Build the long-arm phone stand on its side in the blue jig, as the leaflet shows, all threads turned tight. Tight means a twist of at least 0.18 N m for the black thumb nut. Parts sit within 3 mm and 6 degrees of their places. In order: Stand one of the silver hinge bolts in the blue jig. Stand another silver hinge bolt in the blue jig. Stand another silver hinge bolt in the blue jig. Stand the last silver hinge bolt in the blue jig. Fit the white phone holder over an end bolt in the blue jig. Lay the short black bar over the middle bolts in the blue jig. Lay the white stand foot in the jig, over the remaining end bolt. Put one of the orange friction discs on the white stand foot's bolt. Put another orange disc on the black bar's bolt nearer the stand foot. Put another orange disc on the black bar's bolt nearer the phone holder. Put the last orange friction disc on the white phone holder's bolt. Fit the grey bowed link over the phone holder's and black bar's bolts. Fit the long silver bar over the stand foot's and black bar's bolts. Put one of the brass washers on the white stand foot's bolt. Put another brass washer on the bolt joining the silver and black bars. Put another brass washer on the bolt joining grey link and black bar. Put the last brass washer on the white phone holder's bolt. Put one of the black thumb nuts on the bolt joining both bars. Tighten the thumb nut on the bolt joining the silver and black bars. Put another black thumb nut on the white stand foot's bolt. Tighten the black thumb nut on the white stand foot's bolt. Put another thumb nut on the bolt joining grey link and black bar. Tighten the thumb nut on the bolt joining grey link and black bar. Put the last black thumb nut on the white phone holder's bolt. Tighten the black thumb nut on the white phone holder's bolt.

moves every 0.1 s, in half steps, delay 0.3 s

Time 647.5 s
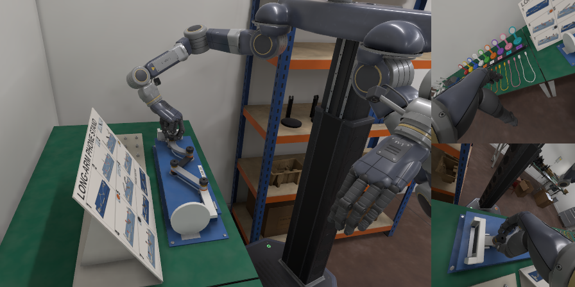C528 R467630506500600500595500470020t515529624i524564625m507565625r491540558l479539553e486552561 L568584356500600500587500550096t515512623i521394624m504394625r487393622l472396602e630596383

R501500499500596500500
R500500500500594500500
R500500500500594500500r500502499l500501499e568488544
R500500500500590500500
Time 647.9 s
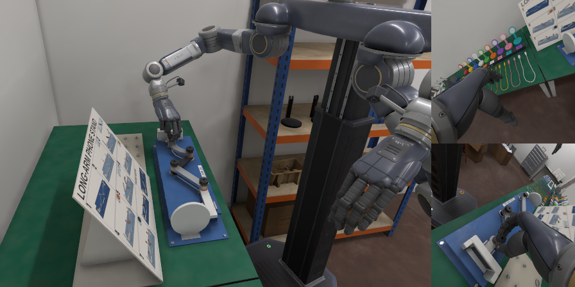C528 R467630506500600501543501410020t515529624i524564625m507565625r490541557l478541551e503553579 L568584356500600500587500550096t515512623i521394624m504394625r487393622l472396602e630596383

R500500500499582501500
R500500500499566501500t501510497i499496499m500495498e499420501
Rt500502500i500499500m500499500r500499500
R499500499500492500500t500499500i500501500m500501500
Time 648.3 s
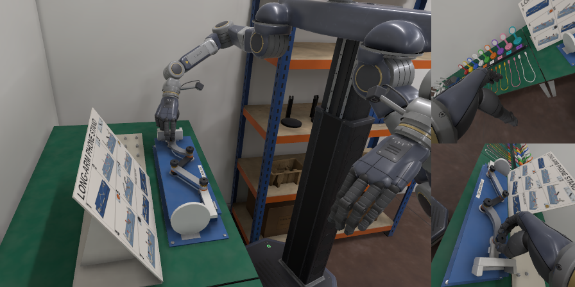C528 R468630506500600501484501401020t515529624i524564625m507565625r490543556l478542551e513550586 L568584356500600500587500550096t515512623i521394624m504394625r487393622l472396602e630596383

R500500500500454500500t500498500i500503500m500502500
R500498503500428500500t500497500i500504500m500504500
R501498501500410500500t500495500i500506500m500506500r500500501l500499501
R501500499500398500500t500496500r500498503l501497503
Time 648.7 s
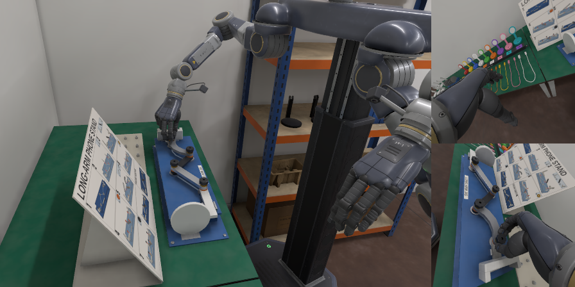C528 R467630506500600501478501402024t515526625i524565625m507566625r490542556l478542551e513545586 L568584355500600500587500550096t515512623i521394624m504394625r487393622l472396602e630596383

R501500499499394499500r500499506l500499504
R503498500499394499500r500499504l501498504e424512438
R504498501500392500500r500500503l500499505
R501498501500392500500r500501504
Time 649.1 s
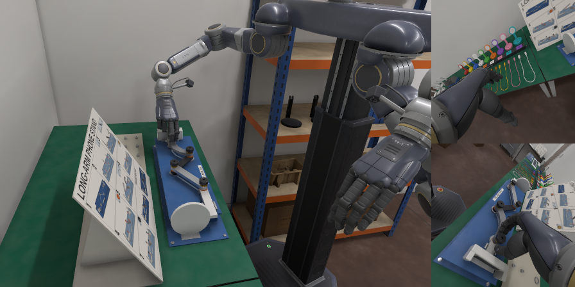C528 R467630506500600500550500414034t515522625i524571625m507572625r490540559l478540553e501553578 L567584356500600500587500550096t515512623i521394624m504394625r487393622l472396602e630596383

R501498501501392501500l500500503
R501500501501392501500r500500502
R501500501500394500500r500500502l501500501
R501498501500394500500t500502500i500501501m500499500r500499502
